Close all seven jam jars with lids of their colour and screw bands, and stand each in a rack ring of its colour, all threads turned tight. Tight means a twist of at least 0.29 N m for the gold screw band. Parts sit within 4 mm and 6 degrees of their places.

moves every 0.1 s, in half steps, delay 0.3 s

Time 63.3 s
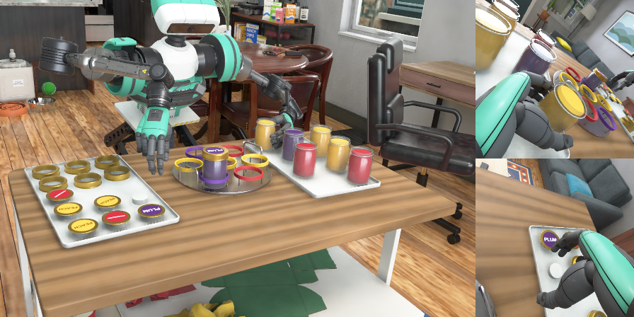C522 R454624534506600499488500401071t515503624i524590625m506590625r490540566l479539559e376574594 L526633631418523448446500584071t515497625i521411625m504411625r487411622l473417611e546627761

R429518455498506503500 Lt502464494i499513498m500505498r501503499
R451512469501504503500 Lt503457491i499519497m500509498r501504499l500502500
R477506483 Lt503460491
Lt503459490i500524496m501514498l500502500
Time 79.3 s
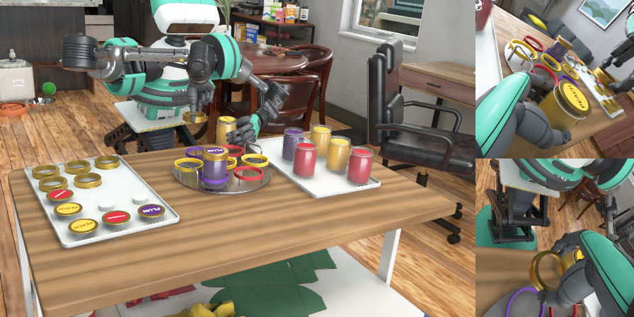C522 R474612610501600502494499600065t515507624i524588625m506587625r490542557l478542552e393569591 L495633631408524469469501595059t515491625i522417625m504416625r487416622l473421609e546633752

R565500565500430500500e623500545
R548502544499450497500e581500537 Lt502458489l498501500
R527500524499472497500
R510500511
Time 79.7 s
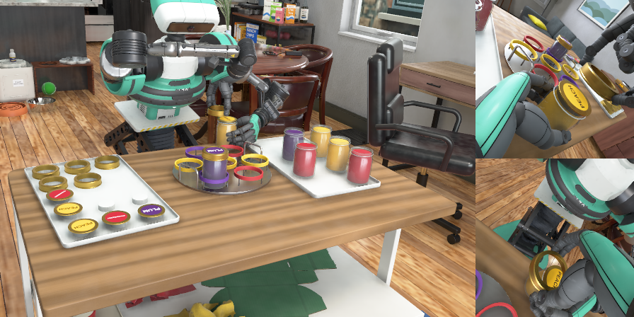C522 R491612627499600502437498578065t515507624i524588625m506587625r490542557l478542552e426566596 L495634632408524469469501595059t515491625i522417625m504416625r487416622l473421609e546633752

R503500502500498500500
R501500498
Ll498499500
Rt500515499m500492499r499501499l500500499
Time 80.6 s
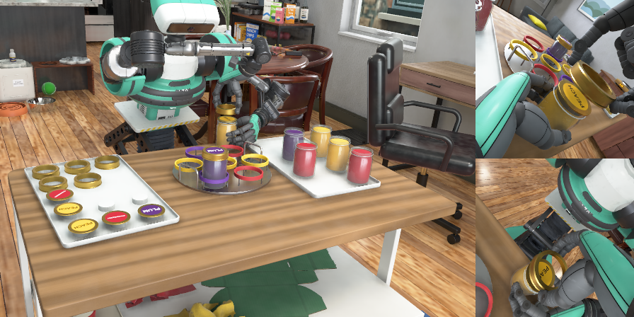C522 R496612631500600502425499566065t515507624i524588625m506587625r490543556l478542551e438566601 L495633632408524469469501595059t515491625i522417625m504416625r487416622l473421609e546633752

R500526500
R500520500501504498500 Lt502459490m500513498l498501500
R500512500501514498500e492498495
R500506500500544500500e471494486
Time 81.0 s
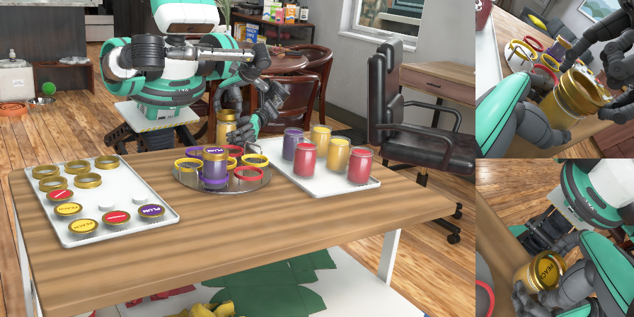C522 R497617631500600502425499566065t515507624i524588625m506587625r490543556l478542551e438569601 L495633631408524469469501595059t515491625i522417625m504416625r487416622l473421609e546633752

R500502500500578500500
R501500498500604500500
R499502497500616500500e399528454
R499500497501622498500
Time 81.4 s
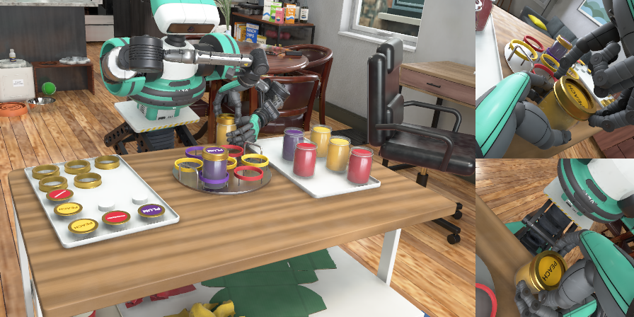C522 R497620631500600502434499575065t514507624i524588625m506587625r490543556l478542551e436569599 L495634632408524469469501595059t515491625i522417625m504416625r487416622l473421609e546633752

R498502496501622498500e386500475
R499500497500622500500t502516499
R498500499500620500500e404452513
R498500499499614497500
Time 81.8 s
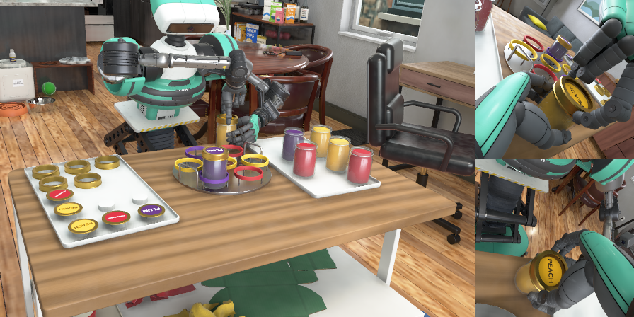C522 R496620631501600501504499600065t514507624i524588625m506587625r490543556l478542551e418572591 L495634631408524469469501595059t515491625i522417625m504416625r487416622l473421609e546633752

R498500499499604497500e440424538
R500500500501594498500
R500498500500586500500e489396566
R498498499498582499500e504398576
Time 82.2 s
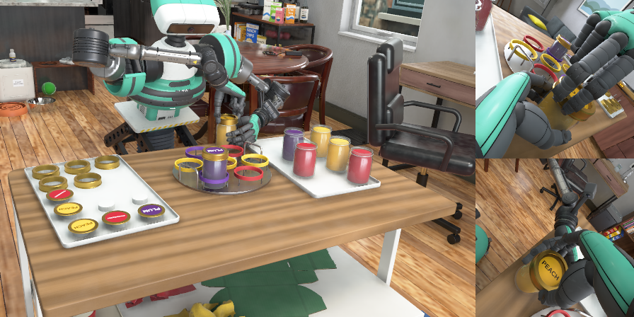C522 R496620631501600500576499565065t515508624i524588625m506588625r490543556l478542551e399564593 L495634631408524469469501595059t516491625i522417625m504416625r487416622l473421609e546633752

R498500499497580501500e515424562
R500500500500582500500e526464531
R500500500500584500500e539490506
R500500500500592500500e559508490
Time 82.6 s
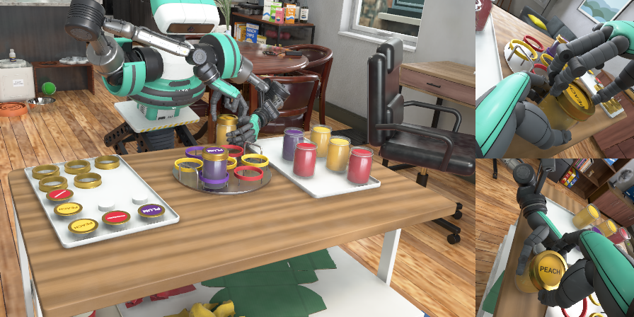C522 R496621631502600500600498509065t515508624i524588625m506588625r490543556l478542551e395546604 L495634632408524469469501595059t516491625i522417625m504416625r487416622l473421609e546632752

R502500501500606500500e588524480
R503500502500616500500e614538480
R503500502500620500500
R502498501499612502500
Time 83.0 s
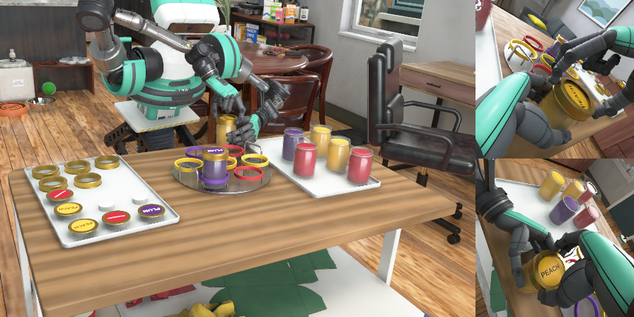C522 R496621631501600499588499453065t516508624i524588625m506587625r490543556l478542551e402542607 L495634631408525470469501595059t516491625i522417625m504416625r487416622l473421609e546632752

R501498503499594502500
R502500501500564500500t501508500i500496500m500496499
R501502498t500499500i500499500m500499500
R500502496500508500500i500501500m500501500
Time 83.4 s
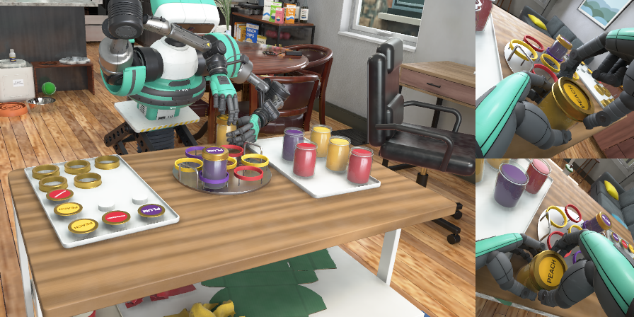C522 R496621631500600499528499404065t515507624i524588625m506587625r490543556l478542551e424545608 L495634631408524469469501595059t516491625i522417625m504416625r487416622l473422609e546632752

Rt500499500i500502500m500502500
R501502498500488500500t501499500i500503500m500503500
R500502500500468500500t501498500i500503500m500503500 Lt500459490i499523496l498499500
R500502500502440501500t501494500i500505500m500505500r500499504l500499503
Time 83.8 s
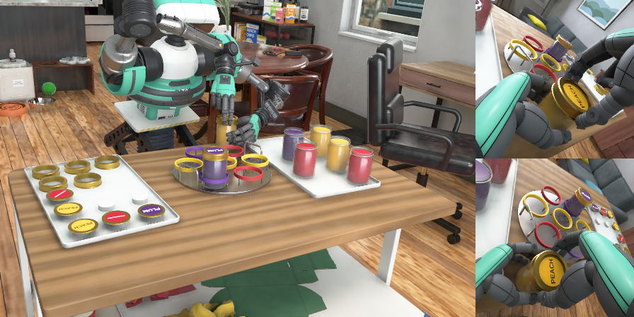C522 R496621631500600499500499400068t514505624i524588625m506588625r490543556l478542551e431545612 L495633632408524469469501595059t516491625i522417625m504416625r487416622l473422609e546633752

R500500500502410501500t500494500i500503500m500503500e424516456
R500500500500390500500t500497500r500498507l501498506
R498498499500384500500r500500504l501500504e390544442
R500498500501384498500t500501500r500501503
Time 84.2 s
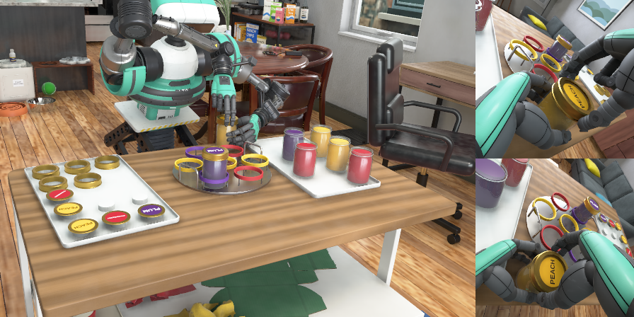C522 R496622631500600499520499402075t515502624i524592625m506592625r490543557l478541551e427546609 L495633632408524469469501595059t515491625i521417625m504416625r487416622l473421609e546632752

R500498500501386498500r500500502l500500502e402564457
R499500502501390498500
R500500500501398498500
R503500499501402498500r500499501l501500501
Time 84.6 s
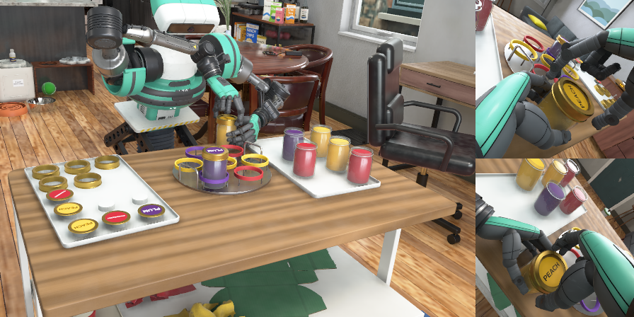C522 R496622631500600499583500445079t515499624i524594625m506593625r490542563l478540557e407554598 L495633632408524469469501595059t515491625i521417625m504416625r487416622l473421609e546632752

R503500499501404498500
R503500499503404499500r500499501
R501500498502398501500r500500501l500499501
R501500498500390500500r500500501
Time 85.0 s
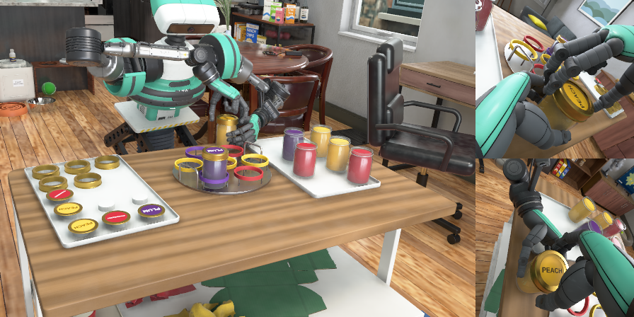C522 R496622631501600499599499514079t515499624i524594625m506593625r490541564l478540558e396567592 L495633632408524469469501595059t515491625i521417625m504416625r487416622l473421609e546633752

R502500501501384498500e584540494
R502500504503382499500
R502498504500382500500e606518513
R502500501500382500500
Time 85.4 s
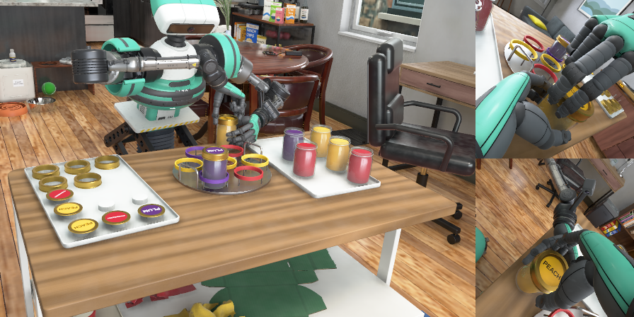C522 R496621631501600500566499575079t515499624i524594625m506593625r490540566l478539559e402579588 L495633631408524469469501595059t515491625i521417625m504416625r487416622l473421609e546633752

R502500501498382499500e608504531
R502502501497382501500
R502500501497398501500t500507500i500494500m500494500e582494538
R501500498497430501500t500513500i500489500m500488500e553486529
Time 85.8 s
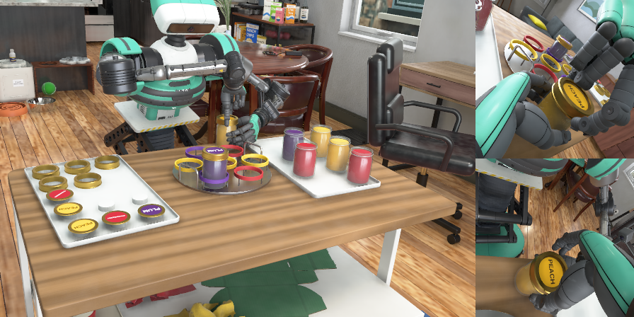C522 R496621631502600503490498599079t515499624i524594625m506593625r490540566l478539560e422584590 L495633631408524469469501595059t515491625i521417625m504416625r487416622l473421609e546633752

R501500498497462501500t500513500i500488500m500488500
R500500500497484501500t500502500i500501500m500501500
R500500500t499508501i499500501m501500500r500500498l501501498
Rt500515500i499497500m500497499r500500497
